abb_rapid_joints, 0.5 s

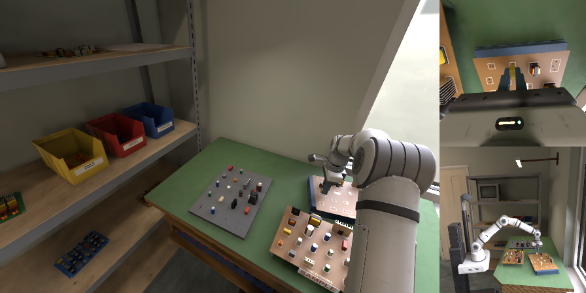R joints 7 43 76 0 60 84, 698 -78 67, 0 1 -100, 100 -2 0, 11. Torso joints 407. Base. Camera 9 176 659, 81 25 -54, 30 -96 0
MoveAbsJ [7.1,43.4,76.2,0.4,60.3,83.9], vmax, fine, tool0;
g_MoveTo 10.6;
Set_torso [406.5];
Set_base [0.0,0.0,0.0];

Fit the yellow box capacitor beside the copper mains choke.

MoveAbsJ [6.9,44.2,76.8,-0.1,58.8,84.3], vmax, fine, tool0;
g_MoveTo 0.0;
